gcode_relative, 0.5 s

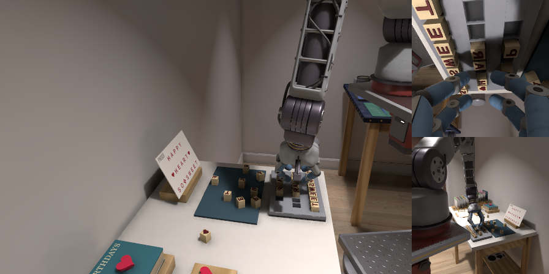R 555 174 65, -16 -48 -86, 95 -31 0, 26, tips 19 -21 147, 18 21 146, -18 20 146, -18 -20 146. Base. Camera 800 862 491, 0 -92 -40, -100 3 -6

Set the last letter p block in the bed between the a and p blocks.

G91 G1 X14.9 Y13.4 Z8.3 A0.0 B-0.2 C-41.1 S25.9
M100 (ring) 0.0 -1.1 0.0
